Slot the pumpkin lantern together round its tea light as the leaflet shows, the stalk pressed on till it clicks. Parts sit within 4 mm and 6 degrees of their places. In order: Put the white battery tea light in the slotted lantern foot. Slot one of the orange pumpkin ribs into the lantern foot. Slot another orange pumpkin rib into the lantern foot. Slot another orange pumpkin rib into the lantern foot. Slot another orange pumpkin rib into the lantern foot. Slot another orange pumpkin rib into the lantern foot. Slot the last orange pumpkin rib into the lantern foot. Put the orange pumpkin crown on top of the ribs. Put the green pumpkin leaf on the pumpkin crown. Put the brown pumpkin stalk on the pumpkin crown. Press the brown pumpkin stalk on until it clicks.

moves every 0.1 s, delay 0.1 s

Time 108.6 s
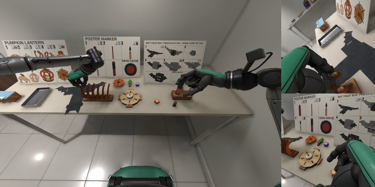C547 R544563323425564488484500599034t515513624i515581625m507543574r490540566l478539559e606582239 L416585354479598500598521499000t515461624i525448626m505447625r490459559l480462554e402520289 E500540

L509449500e507465498
Re498501501 L509448500500501500500e509463496
L511458500499507500500e506471494
L514470501499514500500e500481492
L515480502499518500500
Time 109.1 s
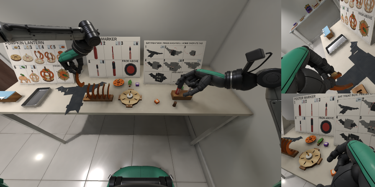C547 R544563323424564488484500599034t515513624i515581625m507543574r490540566l478539559e605582239 L422561355479598501597521492000t515461624i525448626m505447625r490459559l480462554e404504286 E500540

R500499500 L514489502499519499500
L513494501499519499500
L513496501500519499500
L515497502500521499500
L517499502499524499500
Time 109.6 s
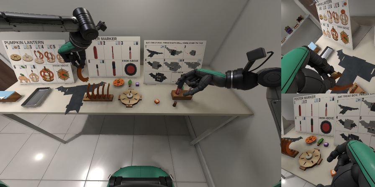C547 R544563323425564488484500599034t515513624i515581625m507543574r490540566l478539559e605582239 L429556356482598506589519458000t515461624i525448626m505447625r490459559l480462554e400502282 E500540

L518499502499528499500
L519498502500530499500
L520497502500530499500
L520498503499530499500
L520499503499531499500
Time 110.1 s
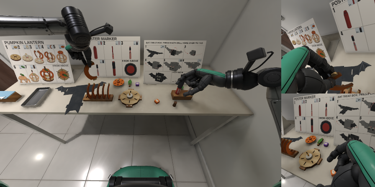C547 R544563323425564488484500599034t515513624i515581625m507543574r490540566l478539559e605582239 L440556358488599512557517419000t515461624i525448626m505447625r490459559l480462554e393505276 E500540

L521499503499531498500e488505488
L520499503499531498500e490504489
L520498503499531499500
L520499503499531499500
L520499504499531499500
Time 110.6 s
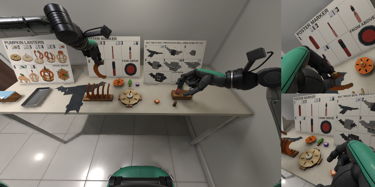C547 R544563323425564488484500599034t515513624i515581625m507543574r490540566l478539559e605582239 L451555359497599513504513401000t515461624i525448626m505447625r490459559l480462554e388508271 E500540

L520499504499531500500
L520499504499530500500
L520499504499530500500e505503508
L520500504498531500500e507504511
L521500505498531500500e511506516
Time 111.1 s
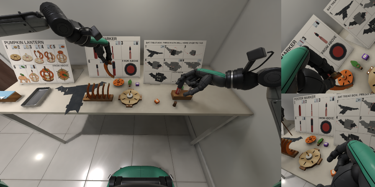C547 R544563323425564488484500599034t515513624i515581625m507543574r490540566l478539559e605582239 L462555361503599510451511414000t515461624i525448626m505447625r490459559l480462554e390510275 E500540

L521500505499530500500e514507519
L521501504499530501500
L521500504499531501500
L521501504499531501500
L521502504499531501500
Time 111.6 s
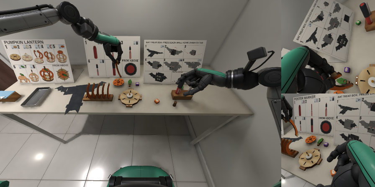C547 R544563323425564488484500599034t515513624i515581625m507543574r490540566l478539559e605582239 L473555363506600504412508453000t515461624i525448626m505447625r490459559l480462554e399515286 E500540

L521507504499530501500
L519514504499528501500
L514523503499521501500e528510517
L509529502500512501500
L503531501500505500500
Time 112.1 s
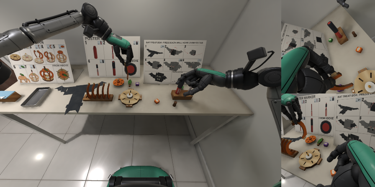C547 R544563323425564488484500599034t515513624i515581625m507543574r490540566l478539559e605582239 L482563364506600499400506498000t515461624i525448626m505447625r490459559l480462554e414521296 E500540

L500533500
L499532500
L500531500
L500528500e500509500
L500524500
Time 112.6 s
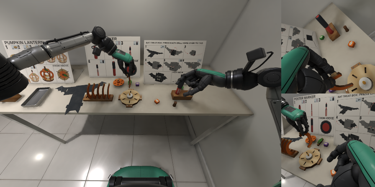C547 R544563323425564488484500599034t515513624i515581625m507543574r490540566l478539559e605582239 L483580364506600498400506500000t515461624i525448626m505447625r490459559l480462554e414529297 E500540

L500514500
hold
hold
hold
hold
L501502501501497501500
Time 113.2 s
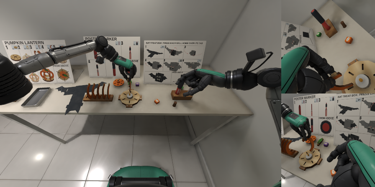C547 R544563323425564488484500599034t515513624i515581625m507543574r490540566l478539559e605582239 L483585365506600499400506500000t515461624i525448626m505447625r490459559l480462554e414531297 E500540

L502505502502495502500
L502504502501496501500
hold
L500500500
hold
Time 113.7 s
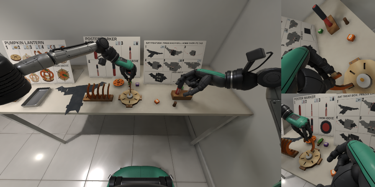C547 R544563323425564488484500599034t515513624i515581625m507543574r490540566l478539559e605582239 L484587365505600500400505495000t515461624i525448626m505447625r490459559l480462554e414531297 E500540

hold
L500502500
L500505500
L500508500500499500500
L500508500
L500509499
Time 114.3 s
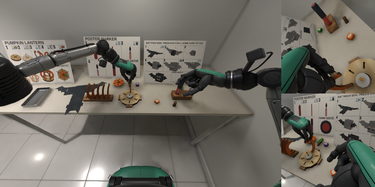C547 R544563323425564488484500599034t515513624i515581625m507543574r490540566l478539559e605582239 L484590365505600500400505494000t515461624i525448626m505447625r490459559l480462554e414532297 E500540

L500508499
L500505500
hold
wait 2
Lt501484494i497510496m500507497l499500500
Lt499500500i500501500m500501500l500500501
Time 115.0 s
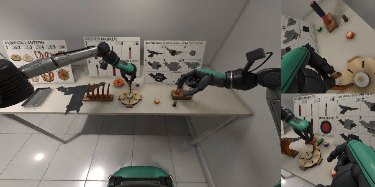C547 R544563323425564488484500599034t515513624i515581625m507543574r490540566l478539559e605582239 L484591366505600501400505494000t515462624i525449626m505447625r490459559l479462554e414533297 E500540

Lt500501500i500499500m500499500l501500500
Lt500501500i500498500m500498500l501500500
Lt501501500i500498500m500498500
Lt501501500i500497500m500497500
L500499499t500506499i500489500m500493500r500500502l500500501
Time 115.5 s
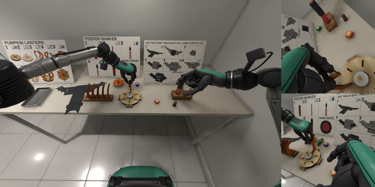C547 R544563323425564488484500599034t515513624i515581625m507543574r490540566l478539559e605582239 L484592365505600500400505494005t515465625i525446626m504444625r490459558l479462554e414533297 E500540

Lt500504499i499491500m501494500l500500502
Li499495499m501497500l500499504
Lm501499500r500500502
Lm501500500l500499503
Lr500500502
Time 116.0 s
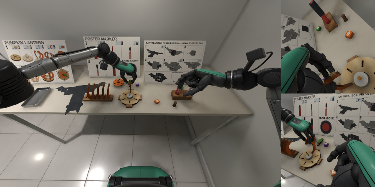C547 R544563323425564488484500599034t515513624i515581625m507543574r490540566l478539559e605582239 L484592365505600500400505494015t515469624i524438625m506438625r490459562l479461559e414533297 E500540

Lr499500502
hold
L500495500r500500502
L500486500r500500502
L499475499
L498466498r500501501e496482499
L489466495500501502500r500501501
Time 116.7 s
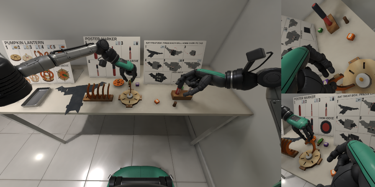C547 R544563323425564488484500599034t515513624i515581625m507543574r490540566l478539559e605582239 L483585365505600501400505494015t515469624i524438625m506438625r490459565l479461559e413529296 E500540

L475472489500502505500
L463482484499503506500
L456492481499503507500
L455502480499503507500e473494480
L457510481499503507500
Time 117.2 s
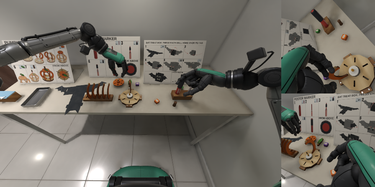C547 R544563323425564488484500599034t515513624i515581625m507543574r490540566l478539559e605582239 L467574358496600501400496498015t515469624i524438625m506438625r490460566l479461559e401523288 E500540

L467516486499503505500
L482520493
L494517499
L498508501500500501500
hold
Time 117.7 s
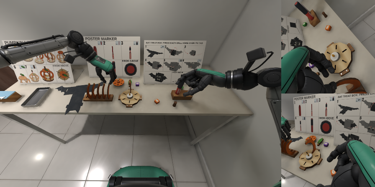C547 R544563323425564488484500599034t515513624i515581625m507543574r490540566l478539559e605582239 L455582354490600500401490502015t515469624i524438625m506438625r490460566l479461559e396525285 E500540

L500499499
hold
hold
L499505501
L499511501
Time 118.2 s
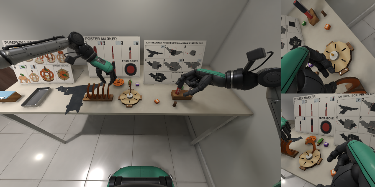C547 R544563323425564488484500599034t515513624i515581625m507543574r490540566l478539559e605582239 L455582354489599500401489501015t515469624i524438625m506438625r490460566l479461559e396526285 E500540

L498514500500500501500
L498514500
L498513500
L498512500
hold
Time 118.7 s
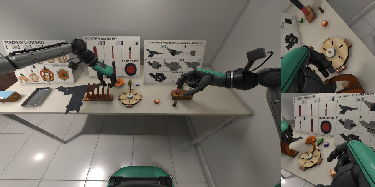C547 R544563323425564488484500599034t515513624i515581625m507543574r490540566l478539559e605582239 L454589354489599500401489502015t515469624i524438625m506438625r490460566l479461559e396528285 E500540

L499502499
hold
hold
Lt500499500i500502500m500502500
Lt500497500i500504500m500504500
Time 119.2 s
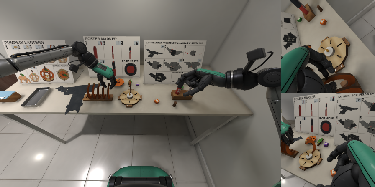C547 R544563323425564488484500599034t515513624i515581625m507543574r490540566l478539559e605582239 L453591354489599500401489501015t515469624i524438625m506439625r490460566l479461559e396529285 E500540

Lm500505500
Lt500497500i500504500m500505500
Lt500497500i500504500m500505500
Lt500497500i500504500m500505500
Lt500497500i500505500m500505500
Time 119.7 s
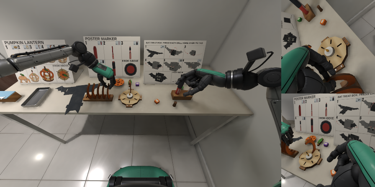C547 R544563323425564488484500599034t515513624i515581625m507543574r490540566l478539559e605582239 L453591354489599500401489501004t515464624i524445625m506446625r490460566l479461559e396529285 E500540

L500500500t500501500i500505500m500501500
Lt501495498i499502499m500503498
Lt502483494i498505497m499507496r500499498l500500498
Lt503472488i497510495m499512493r500500497
Lt503471487i497512494m499513492r500500497l501500497
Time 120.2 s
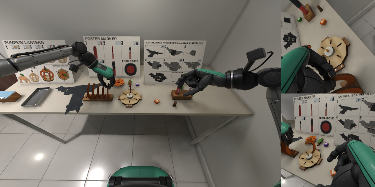C547 R544563323425564488484500599034t515513624i515581625m507543574r490540566l478539559e605582239 L453591354489599500401489502000t515462623i524447625m507448625r490460564l478461558e396529285 E500540

Li497513494m498514492r500500497
Lr500500497l501499498
Lr500500497l501499498
Lr500500497l500500498
Ll500500498
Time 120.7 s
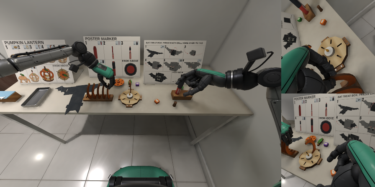C547 R544563323425564488484500599034t515513624i515581625m507543574r490540566l478539559e605582239 L453591354489599500401489502000t516462624i525448624m509448625r490460559l479460554e396529285 E500540

Lr500499498l501502500
hold
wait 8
L502491500e501493501
L503480500
L505466500
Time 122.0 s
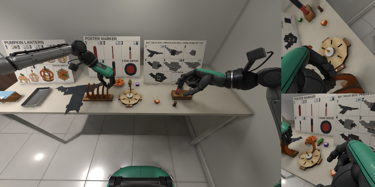C547 R544563323425564488484500599034t515513624i515581625m507543574r490540566l478539559e605582239 L454587354489599500401489502000t516462623i525448624m509448625r490459558l480462554e396526285 E500540

L506457499
L508451499500498500500e503481501
L510453499499495500500e504481501
L511464501500490499500e501485498
L512477502500485498500e499489497
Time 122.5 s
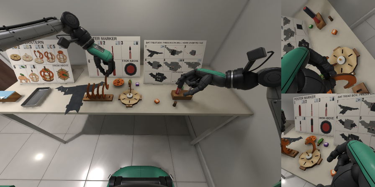C547 R544563323425564488484500599034t515513624i515581625m507543574r490540566l478539559e605582239 L458564354489599499401489494000t516462623i525448624m509448625r490459558l480462554e397518285 E500540

L512487502500482498500
L511492502501481499500
L511495502501481499500
L511496502501481498500
L511496502501480498500
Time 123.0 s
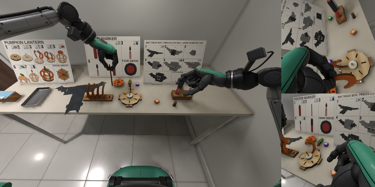C547 R544563323425564488484500599034t515513624i515581625m507543574r490540566l478539559e605582239 L465560355492600497408491461000t516462623i525448624m509448625r490459558l480462554e395515282 E500540

L512498502501478498500
L514498502501475498500e501488497
L516498502501472498500e504483498
L517498502501470499500
L518499502501470499500
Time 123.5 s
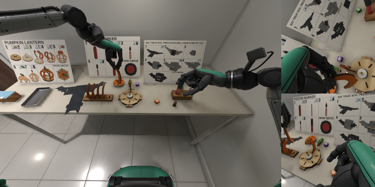C547 R544563323425564488484500599034t515513624i515581625m507543574r490540566l478539559e605582239 L472559356496600496436494423000t516462623i525448624m509448625r490459558l480462554e397508282 E500540

L518498503502470499500
L517499503502469499500
L517499503502469499500
L517500502502469499500e527483511
L518500503502470499500e533483513
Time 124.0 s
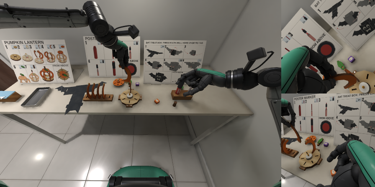C547 R544563323425564488484500599034t515513624i515581625m507543574r490540566l478539559e605582239 L481559358499600498487498401000t516462623i525448624m509448625r490459558l480462554e408500286 E500540

L517501503502470500500
L517503503502469500500
L517508503502470500500
L516515503502473500500
L513522502502477500500e533504511
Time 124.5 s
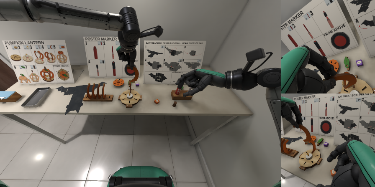C547 R544563323425564488484500599034t515513624i515581625m507543574r490540566l478539559e605582239 L490563360499600502539502408000t516462623i525448624m509448625r490459558l480462554e427498294 E500540

L507528501501486500500e523508509
L503529500e512510507
L500531500500499500500
L500530500
L500529499
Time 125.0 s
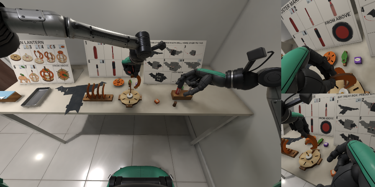C547 R544563323425565488484500599034t515513624i515581625m507543574r490540566l478539559e605582239 L492578360499600502551503414000t516462623i525448624m509448625r490459558l480462554e434503298 E500540

L500523500
L500514500
hold
hold
hold
hold
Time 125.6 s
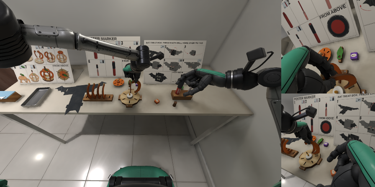C547 R544563323425564488484500599034t515513624i515581625m507543574r490540566l478539559e605582239 L492585360499600503551503414000t516462623i525448624m509448625r490459558l480462554e434506299 E500540

L500502500499500502500
L500505500499500504500
hold
L501501500
hold
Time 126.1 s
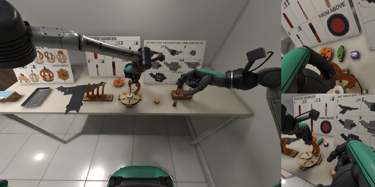C547 R544563323425564488484500599034t515513624i515581625m507543574r490540566l478539559e605582239 L492586360495600502550504414000t516462623i525448624m509448625r490459558l480462554e436507300 E500540

hold
L499502500499500501500
L499505500
L500508500e498509502
L500508500e496513503
L499508501e497513503
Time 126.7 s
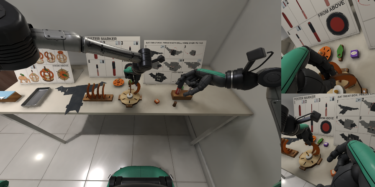C547 R544563323425564488484500599034t515513624i515581625m507543574r490540566l478539559e605582239 L492589360494600501550504414000t516462623i525448624m509448625r490459558l480462554e436510301 E500540

L500508500e497511502
hold
hold
hold
hold
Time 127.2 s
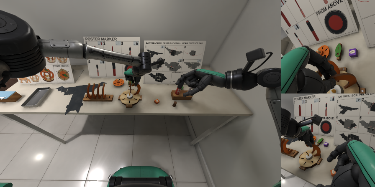C547 R544563323425564488484500599034t515513624i515581625m507543574r490540566l478539559e605582239 L492591360494600501550504414000t516462623i525448625m509448625r490459558l479462554e436513301 E500540

Lt501486495i498506498m498507497l499500500
Lt501500500i500501500m500501500l500500501
Lt500501500i500499500m500499500l501500500
L500503500t500501500i500498500m500498500l501500500
Lt500501499m500498499
L500500500t500502500i500497500m500497500
Lt499505500i500494500m500492500r500500502l500500501
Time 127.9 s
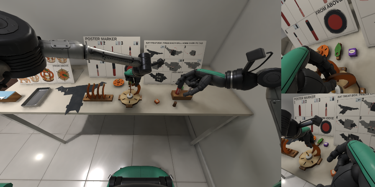C547 R544563323425564488484500599034t515513624i515581625m507543574r490540566l478539559e605582239 L492591360494600501550504414005t516465623i525445625m509445625r490459558l479462554e436514301 E500540

Li499494500m499493500r500500504l500500503
Lt499502500m498495500r500501503
Li499498500m498499500
Lr500500502l500500501
Lr500500502
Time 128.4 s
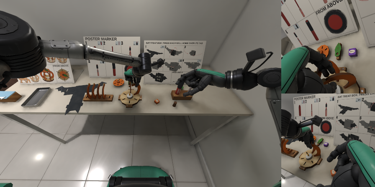C547 R544563323425564488484500599034t515513624i515581625m507543574r490540566l478539559e605582239 L492591360494600501550504414015t515469624i524439625m507438625r490460562l479462557e436514301 E500540

Lt500499501i500499501l500499501
Lr500500502
L500494500l500499501
L500485500r500500502l500500501
L499474499l500500501
